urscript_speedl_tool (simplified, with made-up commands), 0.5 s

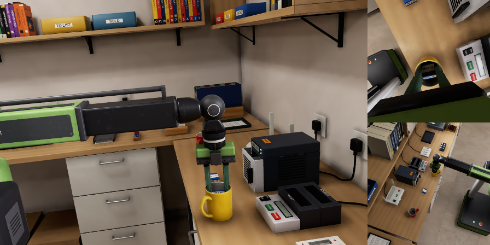R 64 451 862, 1 100 0, 100 -1 -6, 39. Camera 539, -2 26 97, 100 9 0

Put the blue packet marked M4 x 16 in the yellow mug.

speedl(in_tool([-0.001, 0.000, 0.016, 0.00, 0.00, 0.00]), a=5)
rq_move(173)
